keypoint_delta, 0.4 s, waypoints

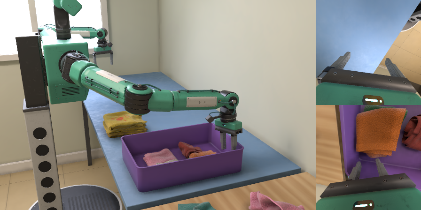R 287 650 1246, 5 99 -12, -58 13 81, 46. L -381 507 2240, 0 100 0, -84 0 -55, 110. Base. Camera 740, -1 34 94, 100 2 0

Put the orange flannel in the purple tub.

R495532500503495491515500498 L500500500 B500500500
